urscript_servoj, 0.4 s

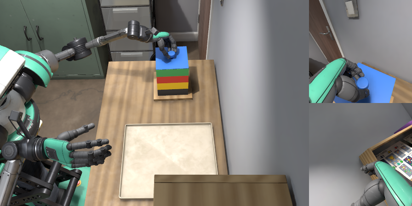R joints 82 61 -31 131 -148 68 -62, 518 -178 544, 77 63 -13, 62 -67 41, 96, tips 15 -12 123, 21 106 124, 4 106 125, -13 107 122, -28 104 102. L joints 47 62 -9 96 36 -83 76, 601 501 230, 45 -17 -88, -46 -89 -6, 32, tips 17 -23 126, 22 -70 127, 3 -69 128, -13 -65 120, -28 -83 110. Torso joints 210. Base. Camera 788 -605 1240, -16 61 -77, 98 18 -5
servoj([1.4308, 1.0733, -0.5366, 2.2862, -2.5793, 1.1806, -1.0789]) # right
rq_move(0) # right
set_thumb([0.015, -0.012, 0.123]) # right
set_index([0.021, 0.106, 0.124]) # right
set_middle([0.004, 0.106, 0.125]) # right
set_ring([-0.013, 0.107, 0.122]) # right
set_little([-0.028, 0.104, 0.102]) # right
servoj([0.8126, 1.0761, -0.1642, 1.6701, 0.6312, -1.4408, 1.3235]) # left
rq_move(171) # left
set_thumb([0.017, -0.023, 0.126]) # left
set_index([0.022, -0.070, 0.127]) # left
set_middle([0.003, -0.069, 0.128]) # left
set_ring([-0.013, -0.065, 0.120]) # left
set_little([-0.028, -0.083, 0.110]) # left
set_torso([0.210])
set_base([0.000, 0.000, 0.0000])

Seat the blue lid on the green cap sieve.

servoj([1.4308, 1.0746, -0.5354, 2.2874, -2.5782, 1.1809, -1.0785]) # right
servoj([0.9421, 1.0751, -0.1742, 1.6847, 0.6539, -1.5617, 1.2869]) # left
rq_move(100) # left
set_thumb([0.015, -0.009, 0.124]) # left
set_index([0.021, -0.084, 0.126]) # left
set_middle([0.004, -0.085, 0.126]) # left
set_ring([-0.013, -0.085, 0.121]) # left
set_little([-0.028, -0.100, 0.104]) # left
set_base([0.000, 0.000, 0.0002])
